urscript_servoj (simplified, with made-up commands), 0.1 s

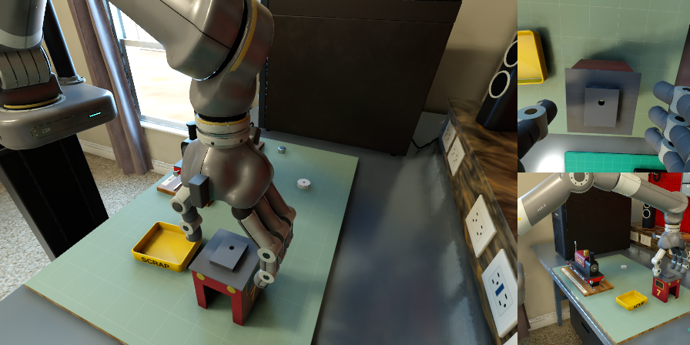R joints 5 49 0 63 -23 80 -37, 757 -58 144, 0 0 -100, 99 16 0, 105, tips 0 -66 176, 30 63 178, 0 63 178, -30 63 178. Torso joints 772. Base. Camera 938 -273 456, -44 71 -55, 84 54 2
servoj([0.0827, 0.8610, 0.0000, 1.0911, -0.4026, 1.4027, -0.6416])
rq_move(79)
set_thumb([0.000, -0.066, 0.176])
set_index([0.030, 0.063, 0.178])
set_middle([0.000, 0.063, 0.178])
set_ring([-0.030, 0.063, 0.178])
set_torso([0.772])
set_base([0.000, 0.000, 0.0000])

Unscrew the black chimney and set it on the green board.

servoj([0.0818, 0.8615, -0.0011, 1.0847, -0.4062, 1.4142, -0.6450])
rq_move(78)
set_base([0.000, 0.000, 0.0002])
